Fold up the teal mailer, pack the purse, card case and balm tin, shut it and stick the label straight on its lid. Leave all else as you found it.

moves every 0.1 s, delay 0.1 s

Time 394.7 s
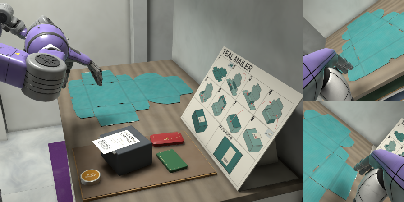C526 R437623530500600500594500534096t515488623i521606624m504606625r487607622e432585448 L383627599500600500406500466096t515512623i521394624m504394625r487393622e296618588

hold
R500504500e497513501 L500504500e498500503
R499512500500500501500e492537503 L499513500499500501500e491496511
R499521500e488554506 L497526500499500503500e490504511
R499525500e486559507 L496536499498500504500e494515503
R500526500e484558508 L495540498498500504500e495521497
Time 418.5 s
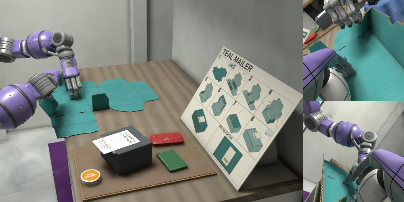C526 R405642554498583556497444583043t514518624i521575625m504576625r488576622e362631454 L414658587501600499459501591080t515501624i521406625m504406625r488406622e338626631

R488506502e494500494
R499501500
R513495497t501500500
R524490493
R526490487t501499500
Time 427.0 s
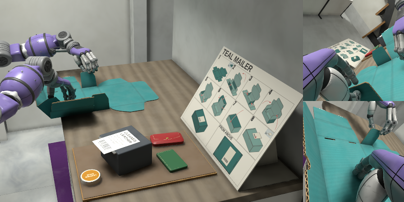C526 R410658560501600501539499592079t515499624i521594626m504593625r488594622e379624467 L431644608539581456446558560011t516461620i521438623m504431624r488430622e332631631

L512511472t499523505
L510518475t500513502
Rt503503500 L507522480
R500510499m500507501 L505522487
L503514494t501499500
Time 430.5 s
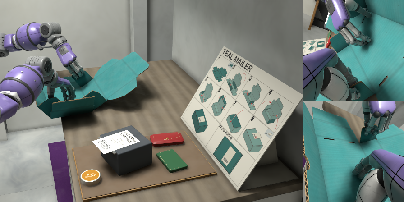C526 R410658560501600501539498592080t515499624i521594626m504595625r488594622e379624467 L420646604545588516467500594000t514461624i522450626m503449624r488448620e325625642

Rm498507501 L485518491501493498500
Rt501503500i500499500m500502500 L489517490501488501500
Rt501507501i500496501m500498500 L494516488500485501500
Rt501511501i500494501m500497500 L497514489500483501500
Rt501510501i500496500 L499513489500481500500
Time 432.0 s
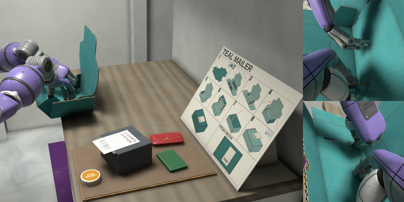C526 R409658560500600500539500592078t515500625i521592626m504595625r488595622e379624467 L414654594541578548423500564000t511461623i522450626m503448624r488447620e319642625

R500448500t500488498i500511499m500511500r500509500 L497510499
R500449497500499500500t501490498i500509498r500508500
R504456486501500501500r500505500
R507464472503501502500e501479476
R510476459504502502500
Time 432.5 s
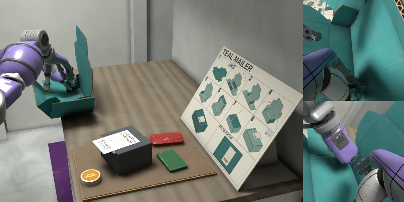C526 R410633555500600502539499592096t515488623i521606624m504606626r487607622e385615467 L413655594541578548423500564000t512461623i522449626m503449624r488448620e318642625

R512484451505503502500
R513489449505503503500
R513490449505503503500 Lr500502500
R512490449505503502500
R512492449505503502500
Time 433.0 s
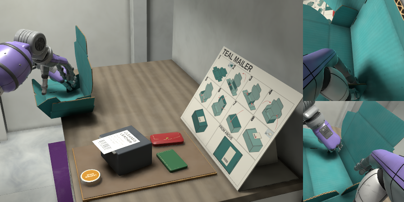C526 R416624529496599512544491589096t515488623i521606624m504606626r487607622e374606444 L413655594541578548423500564000t512461623i522449626m503449624r488448620e318642625

R513501450506504504500
R513510451508505505500 Lr501503499
R512519452509506505500
R510527458509506505500e475474481
R506538473507506504500
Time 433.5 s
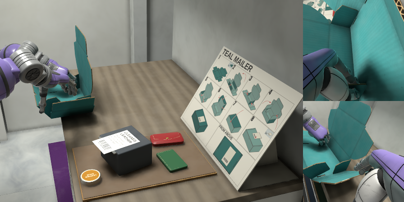C526 R421627504492596525551483584096t515488623i521606624m504606626r487607622e356593427 L413655594541578548423500564000t512461623i522449626m503449624r488448620e318642625

R500544494506505503500
R493536513507506503500
R488517526507506503500
R484502534506506503500
R484493537506507502500
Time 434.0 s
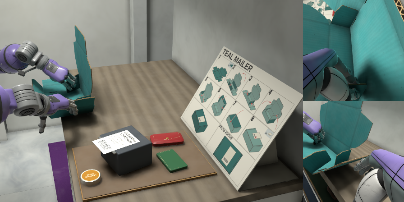C526 R420644504490591539561475575096t515488623i521606624m504606626r487607622e352593425 L413655594540578548423500564000t512461623i522449626m503449624r488448620e318642625

R484489536506508502500
R484489535505509502500
R485493531504510501500
R485498528503511501500
R487500525504511501500e495529506
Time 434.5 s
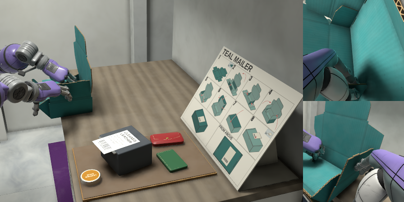C526 R410639525495587550575470560096t515488623i521606624m504606626r487607622e353594425 L413656594540578548423500564000t512461623i522449626m503449624r488448620e318642625

R492502522507507500500
R494505520509502500500i501500500 Lt511464481
R494508519509499500500
R493511518508501500500
R492510516506507501500
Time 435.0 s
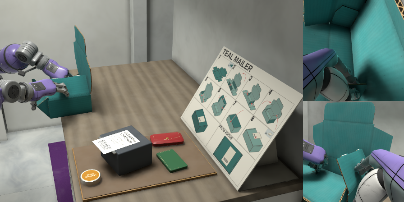C526 R406641536499579561579464549096t515487623i520605624m504606626r487607622e350609430 L413655594540578548423500564000t513461624i522449626m503449624r488448620e318642625

R492508512505512503500i503501500
hold
R499504503500502501500
Ri500499500
Rm501497501
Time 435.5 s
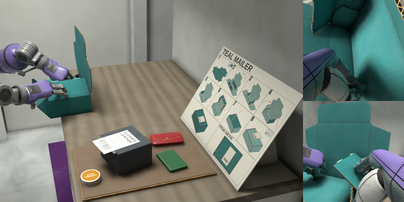C526 R404643540507574567585461535096t515488623i522606624m503608625r487607622e341625436 L413656594540578548423500564000t513461624i522449626m503449624r488448620e318642625

Rt500504501i499496501m501494500r500496500
R502503502t500509502i499491502m501489501r500490500
R503503503499498500500t499513501i499485501m501486500r500489500
R502503502t499502501i499485501m500486501r500489500
R502503502500499500500i499487500m500486501r500489500
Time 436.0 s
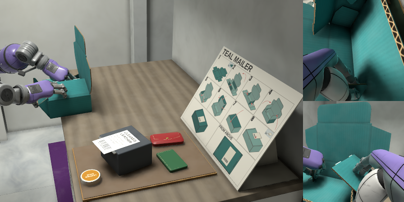C526 R405643541507574567585460535091t516495625i522599625m504604624r488597622e342625437 L413656594540578548423500564000t513461624i522449626m503449624r488448620e318642625

R502503502500499500500i500487501m500486501r500489500
R502504502499498500500t500499500i500494501m500487501r500496500
R503505502499498500500i500495500m500488500r500496500
R503505503500499500500i500497500m500488500r500497500
R503504503t499501500i500497500m500489500
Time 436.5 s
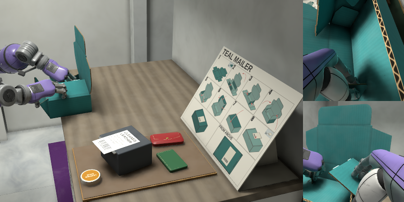C526 R407642542508573568583457536083t516491624i521585626m504593625r488585622e343625437 L413656594540578548423500564000t513461624i522449626m503449624r488448620e318642625

R503504503499499500500t499504501i500500499m501500500r500500499
R502505503497498499500t500509502i500498500m501500500r500501500
R502505503496498498500t500513503i500496500m500500501
R503504503496499498500m500499501
R504503503496499498500t500509501i500495500m500497501r500498500
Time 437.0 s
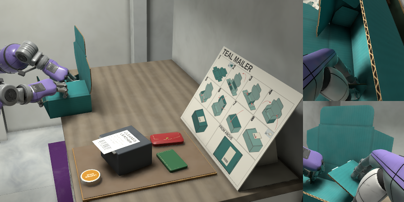C526 R408642542511574566580454538071t516500626i521581625m504589625r487584622e344626438 L413656594540578548423500564000t513461624i522449626m503449624r488448620e318642625

R504504503496499498500m500498500
R504504503496499497500t500505500i500497500m500498500r500497500
R504503503496499497500t500505499i500497499m500498500r500497500
R503503502497499498500t499506499m500498500
R502503502498499499500i500497500m500498500r500498500
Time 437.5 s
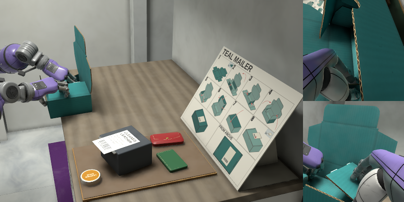C526 R410642543515577562577452541062t516504626i521577625m504586625r487581622e346627439 L413656594540578548423500564000t513461624i522449626m503449624r488448620e318642625

R502503501t499507500i500496500m500497500r500497500
Rt499508500m500496500r500496500
R501503501499500501500i500496500
Rt500508500i500495500m500496500r500496500
R501503500r500496500
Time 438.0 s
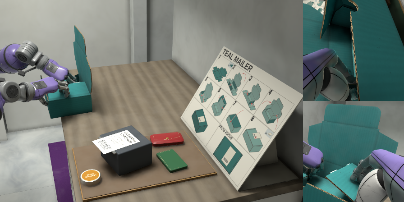C526 R410642544515577561577451542058t516506625i521575625m504584625r487579622e346627440 L413656594540578548423500564000t513461624i522449626m503449624r488448620e318642625

Rt500508499i500495499r500495500
Rt500508499i500495499m500496499r500495500
R500504501497500501500i500496499
R499504502491502501500t499504500i500502500m500499500r500500499 L500503500
R497504502487504501500t499501500i500509501m500503501r500505500 L500501500
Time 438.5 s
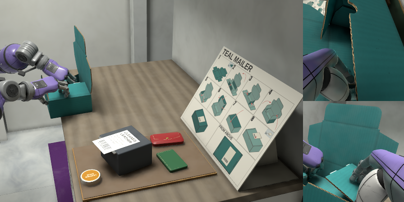C526 R410642544516579559577452543053t516509625i521572625m504581624r487578622e346627440 L413656594540578548423500564000t513461624i522449626m503449624r488448620e318642625

R497503502485504501500t499499500i500513501m500504501r500508500
R497504503484504501500m500503501 Lt511464480i496526487r500504498
R498505503484503499500m499503501 L500503499
R498506503483503498500
R498507504482503497500
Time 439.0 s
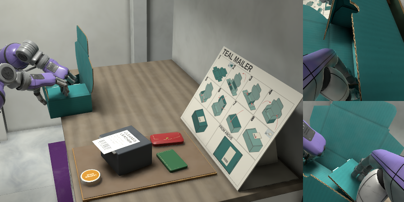C526 R408642544522591535580463548062t515508625i521585626m504586625r487586622e352632448 L413655594540578548423500564000t513461624i522450626m503449624r488448620e319642625

R499507504482502497500
R499508503482502498500
R499508503481502498500
R499508503481502497500
R499509503481503497500m501499502
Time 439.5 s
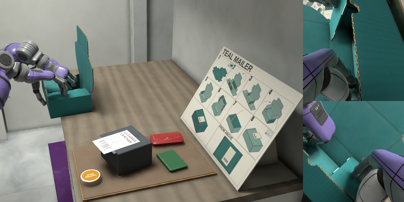C526 R408644545531595503580472553063t515508625i521586626m503587625r487586622e361636461 L413655594540578548423500564000t513461624i522450626m503449624r487448620e319642625

R499509503482503498500e517500527
R499508503484502499500
R500507501490501500500m502498502
Rm502497501
hold
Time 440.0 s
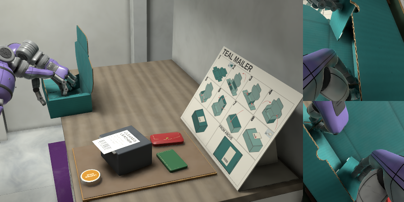C526 R408645546536591481581480555063t515508625i521586626m503587626r487586622e368637473 L413655594540578548423500564000t513461624i522450626m503449624r487448620e319642625

hold
R502503497495495508500t500497500i500502500m502500500r500503500
R503501495492490514500
R504499494491488516500
R505499494492488516500
R506501494494486513500
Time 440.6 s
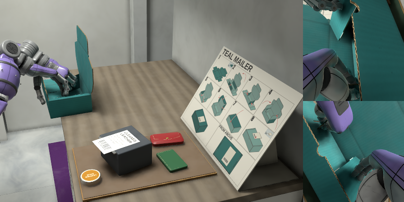C526 R408643545526594477576495565067t515506625i521587626m505587625r487589622e372633474 L413655594540578548423500564000t513461624i522450626m503449624r487448620e319642625

R506503493497483510500m500501501
R506504492499482508500
R507504492499483507500m500503501
R505504494499490505500
R503504496499496503500m499504501 Lr501505498
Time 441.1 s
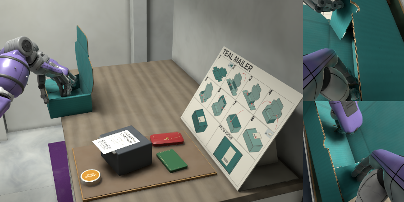C526 R410642542518596480553508585066t515505625i521588626m505585625r487589622e375628468 L413655594540578548423500564000t513461624i522450626m503449624r487448620e319642625

R501504498499499501500m499504501
hold
R502503498499499501500t500501500i500498500m500498501r500498500
R505504499500493503500t500507500i500493500m500491500r500492500
R509505499501486505500t500511500i500489500m500488500r500489500
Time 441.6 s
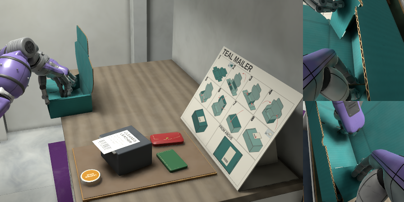C526 R411642542517597481549509587067t515505625i521588626m504587625r487589622e375628466 L413655594540578548423500564000t513461624i522450626m503449624r488448620e319642625

R510505498502483505500t500510500i500489500m500488500r500488500
R510505498502483505500t500510500i500490500m500490500r500490500
R511505498502483505500t500508499m499495500r500494500
R511505498502483505500t500503499m499496500
R510506499502483506500i500498500m499501501
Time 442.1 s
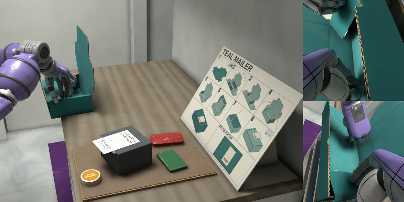C526 R415643543514599491520506598037t515520625i521572626m505573625r487572622e376625464 L413655594540578548424500564000t513461624i522450626m503449624r488448621e319642625

R509506500502483506500t500504499i500496499m500499500
R509506501503483506500t500506499i500495499r500494500
R509505501503482506500
R508505501502483506500r500498499
R508506502502483506500r500498499
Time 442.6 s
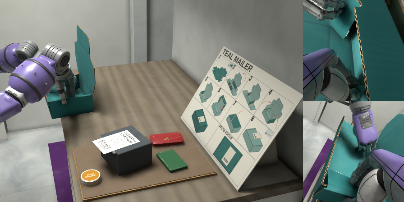C526 R419645544506600500487500599029t515525623i521566625m504571624r487568622e380623467 L413655594540578548424500564000t513461624i522450626m503449624r488448621e319642625

R506512503499486504500r500499500
R503517504496490501500t500503500i500498500m500498500r500500501
R501521504495492499500
R500521504495494498500t500503500r500499500
R501514502496497499500t500502500i500499500
